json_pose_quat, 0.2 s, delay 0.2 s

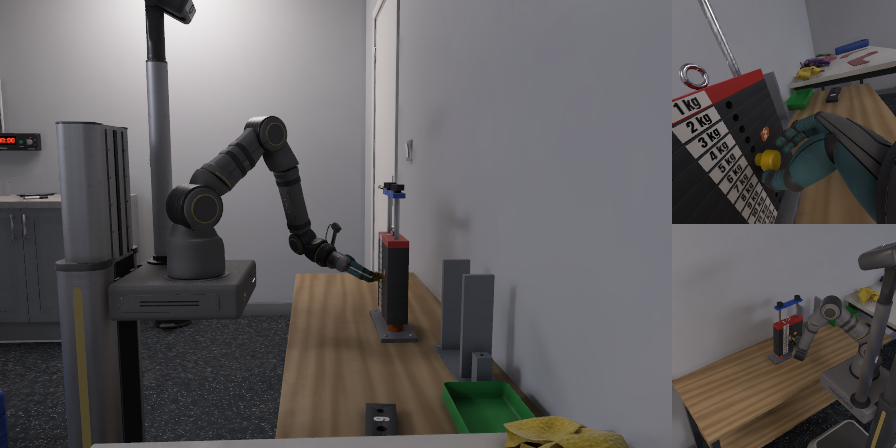R 476 114 141, 89 1 -45, 2 -100 1, 34, tips 13 16 104, 20 62 105, 5 63 105. Base. Camera 346 -1184 438, 3 99 -13, 100 -3 0
{"arm": {"position": [0.476, 0.114, 0.141], "rotation": [0.001, -0.853, -0.008, -0.523], "gripper": 0.034, "thumb": [0.013, 0.016, 0.104], "index": [0.020, 0.062, 0.105], "middle": [0.005, 0.063, 0.105]}, "base": [0.000, 0.000, 0.000]}

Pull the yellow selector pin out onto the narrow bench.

{"arm": {"position": [0.484, 0.114, 0.137], "rotation": [0.003, -0.853, -0.010, -0.522], "gripper": 0.006, "thumb": [0.013, 0.024, 0.105], "index": [0.020, 0.054, 0.106], "middle": [0.005, 0.053, 0.105]}}
